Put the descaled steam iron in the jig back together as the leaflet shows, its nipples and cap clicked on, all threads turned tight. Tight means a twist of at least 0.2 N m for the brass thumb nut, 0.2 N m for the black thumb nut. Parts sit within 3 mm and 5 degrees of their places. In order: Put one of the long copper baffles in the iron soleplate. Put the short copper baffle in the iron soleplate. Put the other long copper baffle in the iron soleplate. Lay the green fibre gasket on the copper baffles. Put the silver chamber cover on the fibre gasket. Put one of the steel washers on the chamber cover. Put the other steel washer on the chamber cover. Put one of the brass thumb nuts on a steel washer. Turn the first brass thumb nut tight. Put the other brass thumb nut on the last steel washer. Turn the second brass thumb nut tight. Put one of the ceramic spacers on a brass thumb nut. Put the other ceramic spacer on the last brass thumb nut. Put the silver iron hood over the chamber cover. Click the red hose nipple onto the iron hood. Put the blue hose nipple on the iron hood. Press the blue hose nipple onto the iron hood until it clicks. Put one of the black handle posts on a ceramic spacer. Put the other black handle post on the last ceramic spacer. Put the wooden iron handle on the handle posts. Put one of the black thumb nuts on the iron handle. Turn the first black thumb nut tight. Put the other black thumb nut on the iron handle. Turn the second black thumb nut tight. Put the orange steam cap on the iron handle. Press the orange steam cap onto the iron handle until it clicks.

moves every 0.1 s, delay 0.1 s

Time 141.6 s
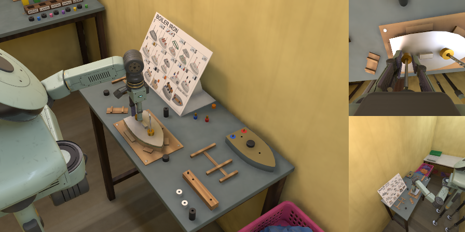C542 R462738518500600501543501410027e377698493

hold
R500500500500496500500
R500500500500475500500
R500500500500453500500e496472492
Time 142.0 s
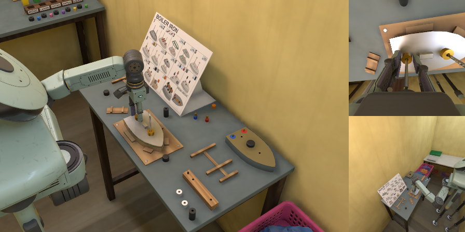C542 R462738518500600501544501410031e377698493

R500500500500441500500e497464490
R500499500500438500500
R500500501500438499500
R500500501500437499500e499490496
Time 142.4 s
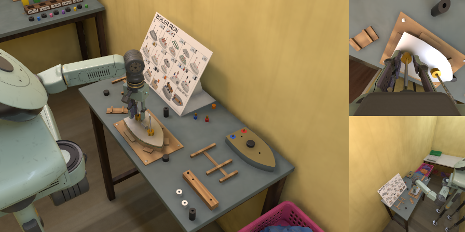C542 R462738518499600500593501464031e377687490

R500500500500439499500
R500500500500438500500
R500500500500437500500e501486495
R500500500501442500500
